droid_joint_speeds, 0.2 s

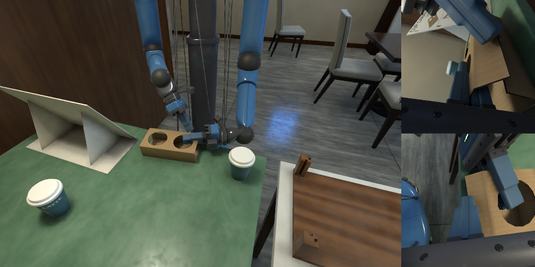R joints -19 -20 115 22 -64 107, 382 -34 60, 37 48 -79, 93 -14 34, 0. L joints -6 7 55 95 -78 -23, 448 -40 59, 12 -99 -3, -9 1 -100, 6. Torso joints 738. Base. Camera 997 55 557, -76 -5 -65, -6 100 -2

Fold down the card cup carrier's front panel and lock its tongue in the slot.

[0.07, 0.07, -0.09, 0.06, -0.02, -0.11, 1.00, 0.00, 0.00, 0.01, 0.00, 0.01, 0.03, 1.00, 0.000, 0.000, 0.000, 0.00]
